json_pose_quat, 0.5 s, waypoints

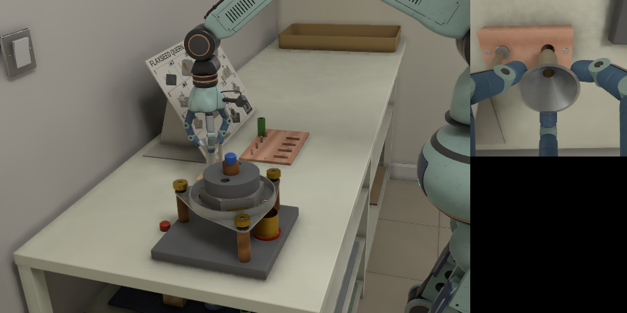R 601 102 120, 0 0 -100, 51 86 1, 46, tips 0 -31 146, 27 16 146, -27 15 146. Base. Camera 87 1248 647, 33 -85 -41, -94 -34 -5
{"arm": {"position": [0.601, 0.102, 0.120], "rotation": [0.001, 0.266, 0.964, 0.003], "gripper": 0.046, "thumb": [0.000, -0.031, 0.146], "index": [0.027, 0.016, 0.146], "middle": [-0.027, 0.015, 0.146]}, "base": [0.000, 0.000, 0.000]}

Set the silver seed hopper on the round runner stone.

{"arm": {"position": [0.555, 0.273, 0.211], "rotation": [0.001, 0.266, 0.964, 0.007], "gripper": 0.032, "thumb": [0.000, -0.028, 0.145], "index": [0.024, 0.014, 0.146], "middle": [-0.024, 0.014, 0.146]}}
